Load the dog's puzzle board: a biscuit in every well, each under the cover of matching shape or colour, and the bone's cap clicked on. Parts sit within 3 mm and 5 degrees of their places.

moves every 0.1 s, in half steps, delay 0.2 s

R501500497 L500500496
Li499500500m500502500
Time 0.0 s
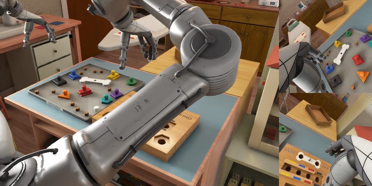C531 R498579439500600500571500570104t509490633i525612635m507613635r489613631e534545353 L396589505500600500429500430104t509510633i525388635m507387635r489387631e312594466

R500502496 Li497500500m499521498r499511501
Li494500500m498547484r499545493
Li493500500m500557458r500563468
Lm501540454r501552444
Lm502516468r502523451
hold
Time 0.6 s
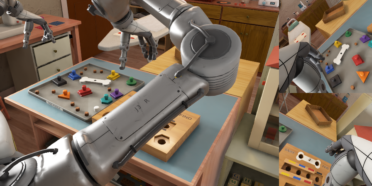C531 R498580439500600500571500570104t509490633i525612635m507613635r489613631e534545353 L396589505500600500429500430082t509510633i519388634m505437616r487434622e312594466

Lm500501493r500500492
hold
L501500497m500500497
L504500500
L512500500499502498500e509492507
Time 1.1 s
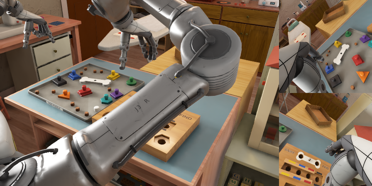C531 R498580439500600500571500570104t509490633i525612635m507613635r489613631e534545353 L396589505500600500429500430073t509510633i517389635m506453581r489457572e312594466

L519500500499504498500e514500512
L527500503498504497500e522498517
Re498496501 L535498505498504497500e526492520
L542496505498506497500e529490522
L547494505498508497500e532488523
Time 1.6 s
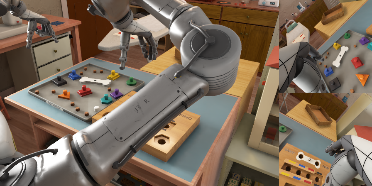C531 R498579439500600500571500570104t509490633i525612635m507613635r489613631e534545353 L400589506501600499427500431073t509510633i517389635m507453580r489457572e314593468

L552492506500508496500e535484524
L559490505500508496500e541484527
L560484504500508496500
L562482503500508496500e545472525
L561480501501508497500e546470524
